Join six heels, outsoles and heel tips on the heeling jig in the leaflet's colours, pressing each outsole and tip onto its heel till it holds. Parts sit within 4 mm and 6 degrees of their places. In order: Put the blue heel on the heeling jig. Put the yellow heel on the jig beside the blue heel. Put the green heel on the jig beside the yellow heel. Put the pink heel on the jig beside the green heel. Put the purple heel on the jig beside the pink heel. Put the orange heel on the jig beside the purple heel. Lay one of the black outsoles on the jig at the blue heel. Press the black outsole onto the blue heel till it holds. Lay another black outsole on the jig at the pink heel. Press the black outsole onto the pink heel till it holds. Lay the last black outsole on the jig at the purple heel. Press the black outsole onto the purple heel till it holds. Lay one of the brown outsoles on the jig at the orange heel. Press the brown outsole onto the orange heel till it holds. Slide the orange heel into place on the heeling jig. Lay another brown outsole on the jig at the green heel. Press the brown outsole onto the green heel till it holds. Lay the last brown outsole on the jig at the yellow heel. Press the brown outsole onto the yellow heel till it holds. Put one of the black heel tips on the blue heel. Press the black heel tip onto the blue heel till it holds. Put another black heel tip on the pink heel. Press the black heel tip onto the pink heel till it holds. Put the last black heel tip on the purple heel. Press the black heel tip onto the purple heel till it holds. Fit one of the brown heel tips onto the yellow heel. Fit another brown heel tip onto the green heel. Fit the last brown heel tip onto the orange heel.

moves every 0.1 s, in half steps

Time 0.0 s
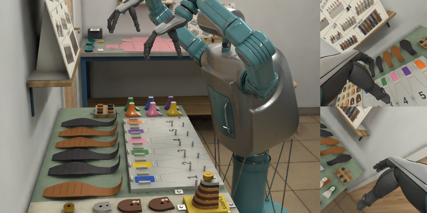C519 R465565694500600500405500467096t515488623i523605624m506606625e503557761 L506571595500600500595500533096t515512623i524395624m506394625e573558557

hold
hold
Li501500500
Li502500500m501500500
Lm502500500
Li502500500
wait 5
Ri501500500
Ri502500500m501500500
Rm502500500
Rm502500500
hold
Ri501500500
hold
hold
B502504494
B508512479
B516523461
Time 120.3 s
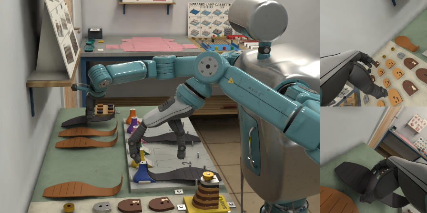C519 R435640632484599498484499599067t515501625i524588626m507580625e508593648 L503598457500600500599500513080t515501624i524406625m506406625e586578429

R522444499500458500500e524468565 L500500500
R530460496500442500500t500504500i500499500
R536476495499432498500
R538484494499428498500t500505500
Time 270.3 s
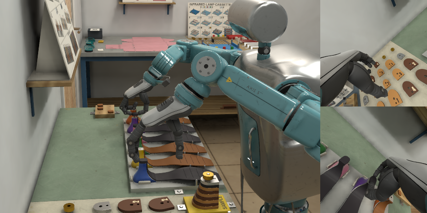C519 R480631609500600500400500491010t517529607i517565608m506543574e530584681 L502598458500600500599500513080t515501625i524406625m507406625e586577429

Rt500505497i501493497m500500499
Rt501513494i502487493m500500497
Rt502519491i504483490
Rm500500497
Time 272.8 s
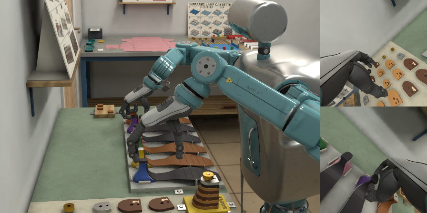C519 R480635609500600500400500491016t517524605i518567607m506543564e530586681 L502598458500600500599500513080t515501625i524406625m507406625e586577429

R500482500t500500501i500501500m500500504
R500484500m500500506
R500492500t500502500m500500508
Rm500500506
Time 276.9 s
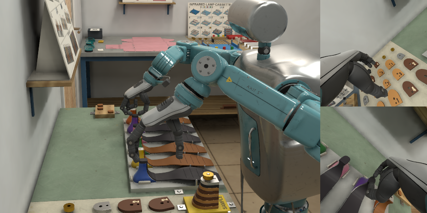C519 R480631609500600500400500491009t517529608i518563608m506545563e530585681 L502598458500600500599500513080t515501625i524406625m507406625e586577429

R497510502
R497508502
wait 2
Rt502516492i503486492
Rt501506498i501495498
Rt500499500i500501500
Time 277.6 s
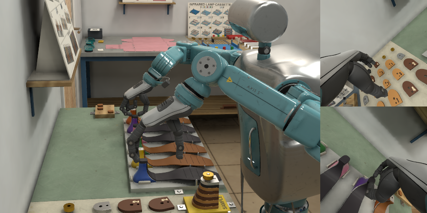C519 R480632609500600500400500491010t518529608i518563608m506545563e530586681 L502598458500600500599500513080t515501625i524406625m507406625e586577429

Rt500498500
Ri499503500
Rt499497500i499503500
Rt499495500i499504500
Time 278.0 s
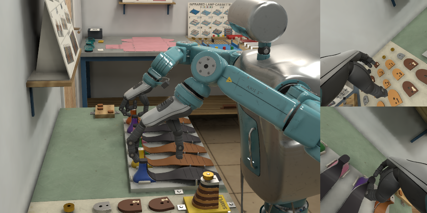C519 R480632609500600500400500491014t517526607i517566608m506545563e530586681 L502598458500600500599500513080t515501625i524406625m507406625e586577429

hold
Rt500499500i500503500m500499505
Rt500501499m500498507
R498496501t500502499m500498507
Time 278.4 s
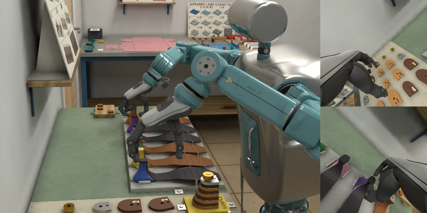C519 R480632609500600500400500491017t517524607i517569608m507543568e530586681 L502598458500600500599500513080t515501625i524406625m507406625e586577429

R497480506i500500499m500500506e504484502
R489464518i500499500m500501504
R471468549m500501503
R452482584500498500500
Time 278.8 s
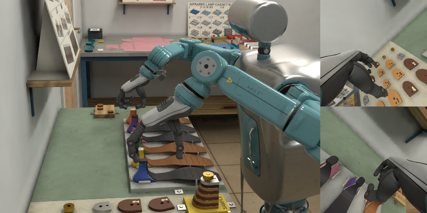C519 R475626616500600500400500491016t517525606i517568608m506543573e533583683 L502598458500600500599500513080t515501625i524406625m507406625e586577429

R442492603m500500501
R441498606
R439500605500498500500
R439502605e520498511
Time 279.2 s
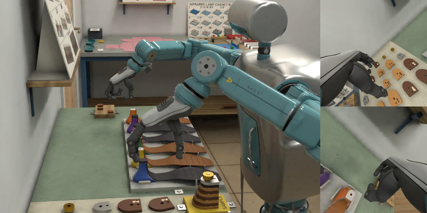C519 R462626639501600499401501489015t517525606i517568608m506543574e542584689 L502598458500600500599500513080t515501625i524406625m507406625e586577429

R442508603501498502500e513496506
R448516593
R464538565
R479558535
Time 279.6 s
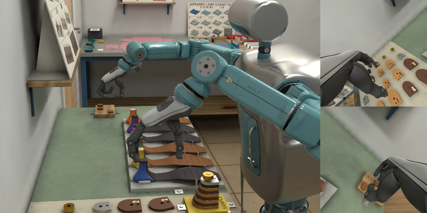C519 R453632656500600499401500488015t517525606i517568608m506543574e543584690 L502598458500600500599500513080t515501625i524406625m507406625e586576429

R490558515
R498544504
R502524499
hold
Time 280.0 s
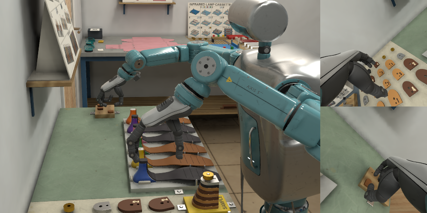C519 R452640657500600500401500488015t517525606i517568608m506543574e543587690 L502598458500600500599500513080t515501625i524406625m507406625e586576429

hold
hold
R500508500
R500518500
R500526500
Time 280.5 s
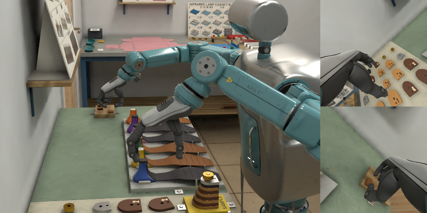C519 R452641657500600500401500488015t517525606i517568608m506543574e543587690 L502598458500600500599500513080t515501625i524406625m507406625e586576429

R499528498
R499524498
R500516500
R501510502
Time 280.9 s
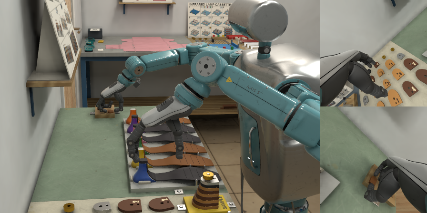C519 R452646657500600500401500488015t517525606i517568608m506543574e542589689 L502598458500600500599500513080t515501625i524406625m507406625e586576429

hold
hold
Rt500503500i500497500
Rt501505500i501495500
hold
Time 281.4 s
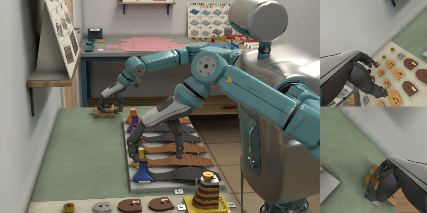C519 R452646657499600500401499488012t517527606i517566607m506543574e542589689 L502598458500600500599500513080t515501625i524406625m507406625e586576429

Ri500496501
Rt500499500i500499500
Rt500501499i500498499m500500498
R502502499m500500497
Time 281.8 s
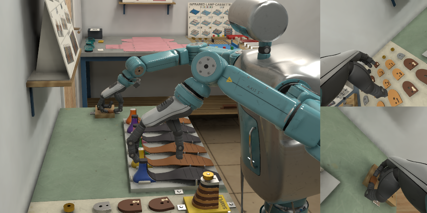C519 R452646657499600500401499488011t518528607i518564607m507543574e542589689 L502598458500600500599500513080t515501625i524406625m507406625e586576429

R502496499t500504499i500497499m500500497
R500486500i500496499m500500497
R500468500m500500497
R500452500m500500497
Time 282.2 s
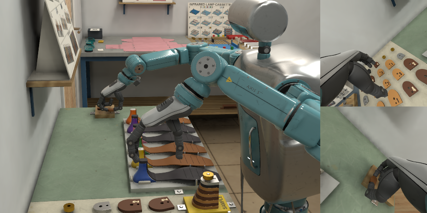C519 R452643657500600500401500488010t517529607i518564607m507543570e543588689 L502598458500600500599500513080t515501625i524406625m507406625e586576429

R500438500
R500430493m500500497
R508430470
R517440442e490478494
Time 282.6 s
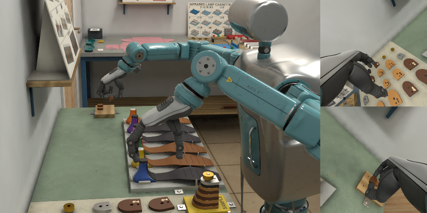C519 R453629654500600500401500488009t517529607i518564608m507543566e543585689 L502598458500600500599500513080t515501625i524406625m507406625e586576429

R526464413m500501498
R532486396
R534498388
R535500385500498500500
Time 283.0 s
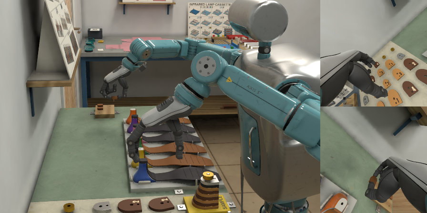C519 R459624633500600500401500488010t517529607i518564608m507544564e537583686 L502598458500600500599500513080t515501625i524406625m507406625e586576429

R535500385e451492464
R535500385
R535500385
R535502385499498498500
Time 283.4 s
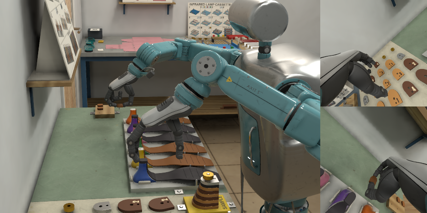C519 R467624609499600500401499488010t517529607i518564608m507544564e526582677 L502598458500600500599500513080t515501625i524406625m507406625e586576429

R535500385e438490430
R536500387e439488420
R536500387e442490409
R535500385e447492401
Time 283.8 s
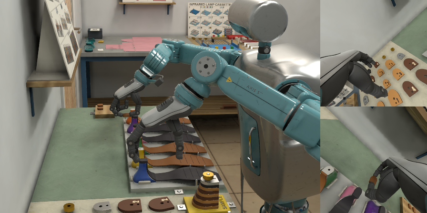C519 R475624584500600500401500487010t517529607i518564608m507544564e513580660 L502598458500600500599500513080t515501625i524406625m507406625e586576429

R535500385e454492397
R535500385
R535500385
R536500387
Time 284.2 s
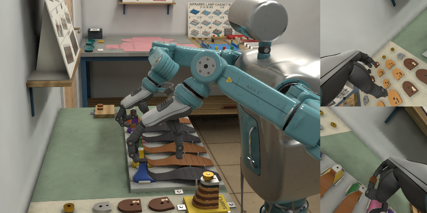C519 R482624560500600500401500487010t517529607i518564608m507544564e505579637 L502598458500600500599500513080t515501625i524406625m507406625e586576429

R534506392e489496390
R530512404500498500500
R519520441
R508524477
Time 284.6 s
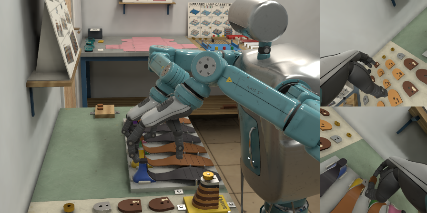C519 R489627541500600501401500486010t517529607i518564608m507544564e504580617 L502598458500600500599500513080t515501625i524406625m507406625e586576429

R501518497
hold
hold
hold
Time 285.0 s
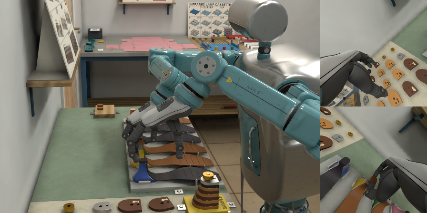C519 R489629540500600500401500486010t517529607i518564608m507544564e504581617 L502598458500600500599500513080t515501625i524406625m507406625e586576429

R500504500498500501500
R502510499
R502512499
R500510500500502500500
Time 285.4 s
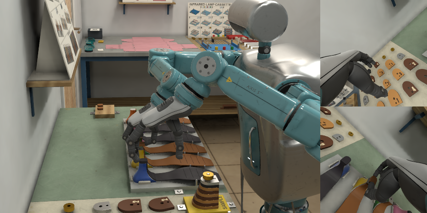C519 R489631540500600499401500486010t517529607i518564608m507544564e504582617 L502598458500600500599500513080t515501625i524406625m507406625e586576429

R500506500
hold
hold
Rt500508497i502492497m500500501
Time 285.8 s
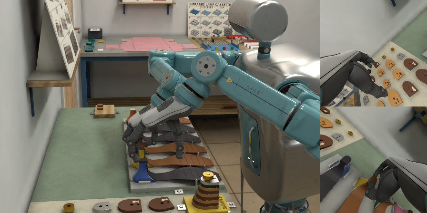C519 R489631540500600499401499487010t517529607i518564608m507544564e504582617 L502598458500600500599500513080t515501625i524406625m507406625e586576429

Rt501514494i503486493
Rt502519490i504481489
R500502500m500500499
R500508500t502520490
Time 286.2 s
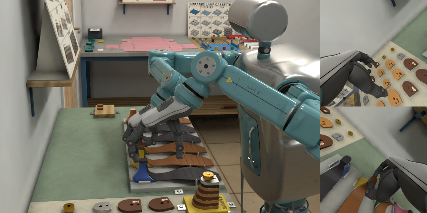C519 R489631540500600499401499487010t518529607i518564607m507544565e504582617 L502598458500600500599500513080t515501625i524406625m507406625e586576429

R500514500m500501498
R500520500
R503526501t501517493i504481489
R501528502
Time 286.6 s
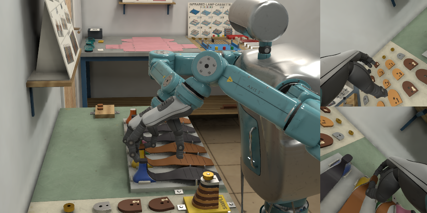C519 R489634540499600499401499487008t517531604i518563606m507545563e504584617 L502598458500600500599500513080t515501625i524406625m507406625e586576429

R499528503
R499524503
Rt502518493i503482492
hold
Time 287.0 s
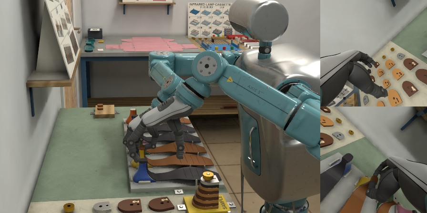C519 R489634540499600498401498487008t517531604i520563605m507545563e504585617 L502598458500600500599500513080t515501625i524406625m507406625e586576429

hold
hold
hold
Rt503513495i500485494
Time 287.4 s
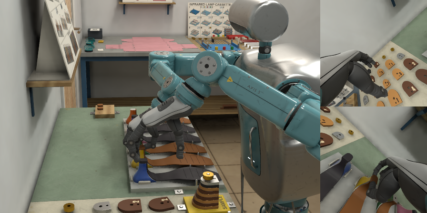C519 R489634540499600498401498487007t516532604i521563606m507545563e504585617 L502598458500600500599500513080t515501625i524406625m507406625e586576429

Rt501504499i499495499
Rt500499500i500499500
Rt500498500i500501500
Rt500497501i500501501
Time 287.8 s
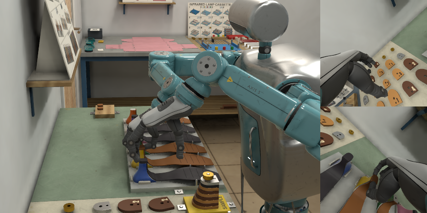C519 R489635540499600498401499487009t516530603i521564604m507545563e504585617 L502598458500600500599500513080t515501625i524406625m507406625e586576429

Rt500497501i500502501
Rt500497502i500502502
R500512500502502499500t500497502i500502503
R501506502502504499500t500497503i500503504
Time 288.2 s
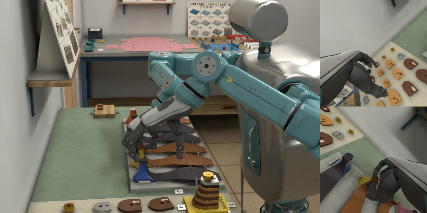C519 R489635540499600499401499488011t515528603i521564604m507545563e504585617 L502598458500600500599500513080t515501625i524406625m507406625e586576429

R501498502502506499500t500497503
R501490502502506499500
R500488500502506499500t500501500i499503503
R500486500t501500500i498501500m500499504e501486495
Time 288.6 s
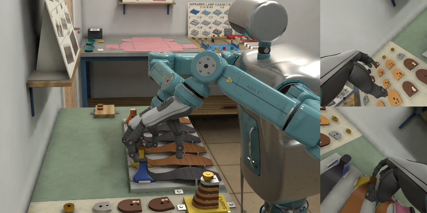C519 R489633540499600500400499492015t515527605i521567608m507545563e504584615 L502598458500600500599500513080t515501625i524406625m507406625e586577429

Ri498501500m500500506e501488497
R500498500t501499501i497501500m500500506
Rt501499501m500500506
Rm500499505
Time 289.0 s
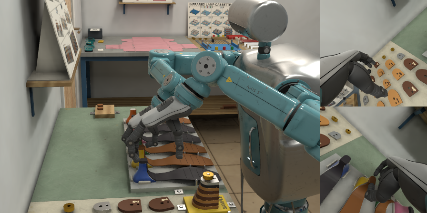C519 R489632540499600500400500492016t517526606i518568608m507545571e504582615 L502598458500600500599500513080t515501625i524406625m507406625e586576429

Rt501502500i499497500m500499505
Rt501505500i500495500
hold
Ri501495500
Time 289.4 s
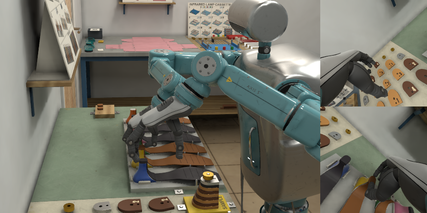C519 R489632540499600500400499492010t517529606i517565608m507544575e504582615 L502598458500600500599500513080t515501625i524406625m507406625e586576429

Rt500500499i501497499m500500499
Rt501508496i502490495m500500497
Rt501516493i503484491
Rt501519492i503483490m500500497
Rt501520490i503481489m500500497
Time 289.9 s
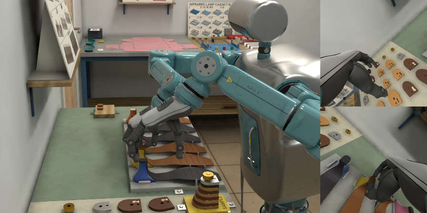C519 R489632540499600500400499492010t518529606i518564608m507544572e504582615 L502598458500600500599500513080t515501625i524406625m507406625e586576429

R500506500m500500497
R499512498i502480489m500500497
R499520498m500500497
R499528498
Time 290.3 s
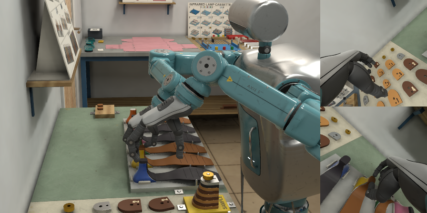C519 R489632540499600499400499492009t516529606i518563608m507544568e504583615 L502598458500600500599500513080t515501625i524406625m507406625e586576429

R500532500t504520490m500500497
R500534500
R500534500502500496500t503519491m500500497
hold
hold
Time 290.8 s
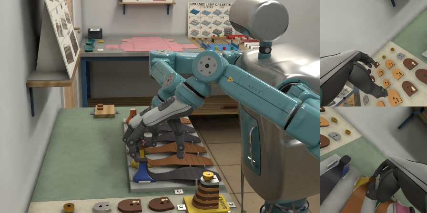C519 R489633540498600499400498492009t516530605i518564607m507544564e504583615 L503598458500600500599500513080t515501625i524406625m507406625e586576429

R500526500m500501499
R500520500
R500510500
R500500500
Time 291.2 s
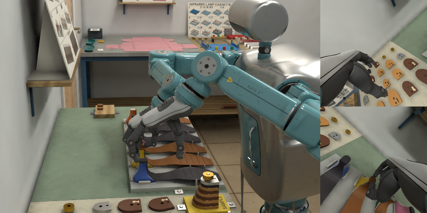C519 R489632540499600499400499492010t516530606i518564608m507545563e504583615 L502598458500600500599500513080t515501625i524406625m507406625e586577429

R500494500
R500492500
R500492500
hold
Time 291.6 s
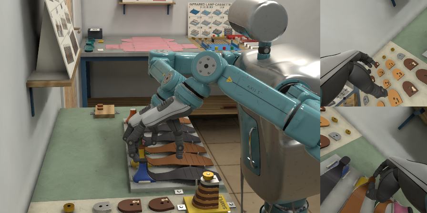C519 R489631540500600500400500492009t516529607i518563608m507545563e504583615 L502598458500600500599500513080t515501625i524406625m507406625e586577429

hold
hold
R498506501
R497510502
R497508502
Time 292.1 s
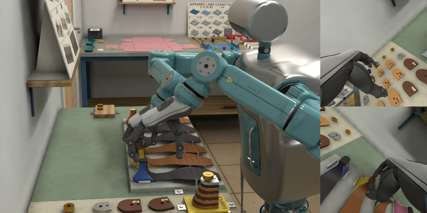C519 R489632540500600500400500492009t516529607i518563609m507545563e504583615 L502598458500600500599500513080t515501625i524406625m507406625e586576429

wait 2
Rt502516492i503485491
Rt501506498i501494498
Rt500499500i500501500
Rt500498500
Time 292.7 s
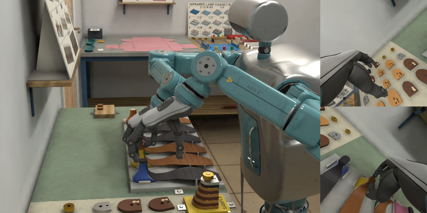C519 R489632540500600500400500492010t516529607i518563609m507545563e504583615 L502598458500600500599500513080t515501625i524406625m507406625e586576429

Rt500497500i500503500
Rt500497500i500503500
Rt499495500i499504500
Rt500498500i499504500m500499503
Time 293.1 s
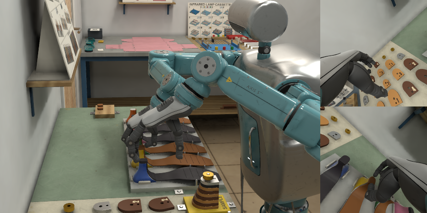C519 R488632540500600500400500492015t516525607i517566609m507545563e504583615 L502598458500600500599500513080t515501625i524406625m507406625e586576429

Rm500499506
Ri500501499
R500498500t501501499m500500506
R497480506m500500506
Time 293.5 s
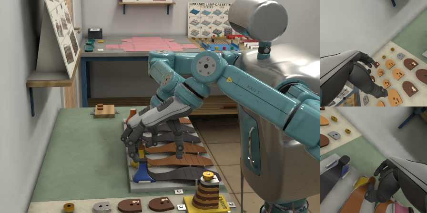C519 R489632540500600500400500492017t516525607i517569608m507544569e504583615 L502598458500600500599500513080t515501625i524406625m507406625e586576429

R491464521
R479468556e499478558
R465482592e501484594
R458492610e508496618
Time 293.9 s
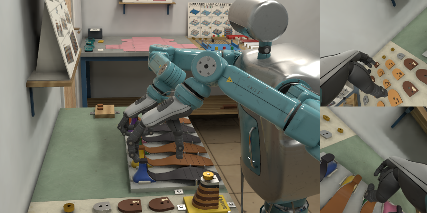C519 R484626551500600500400500492016t517525606i517569608m507544574e504579627 L502598458500600500599500513080t515501625i524406625m507406625e586576429

R455498614500498500500e517504617
R457500613e528504616
R456500616e536506609
R456500616e543506602
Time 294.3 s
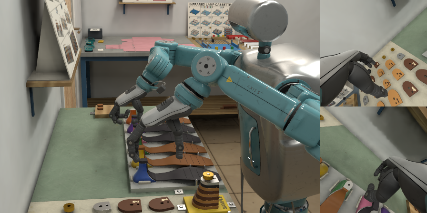C519 R475626576499600500400499491016t517525606i517569608m507544574e509580652 L502598458500600500599500512080t515501625i524406625m507406625e586576429

R456500616502498499500e549506596
R456500616e553506587
R456500616500498500500e555508579
R455500614e555506567
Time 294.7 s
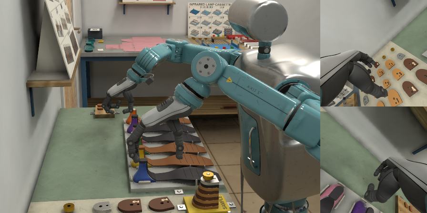C519 R465626601500600500401500490016t517525606i517569608m507544574e520582671 L502598458500600500599500513080t515501625i524406625m507406625e586577429

R455500614e555504558
R455500614500500500500e549504548
R456502616500498500500e544504539
R455500614
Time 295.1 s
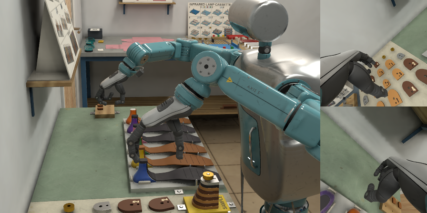C519 R456626625500600500401500489016t517525606i517569608m507544574e531583681 L502598458500600500599500513080t515501625i524406625m507406625e586576429

R458498615
R458500615
R455502614500498500500
R458506610
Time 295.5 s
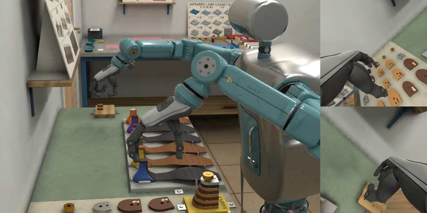C519 R446626649500600499401500488016t517525606i517569608m507544574e535584685 L502598458500600500599500513080t515501625i524406625m507406625e586576429

R463516603
R472538572503500501500
R484558540e496512498
R493558516
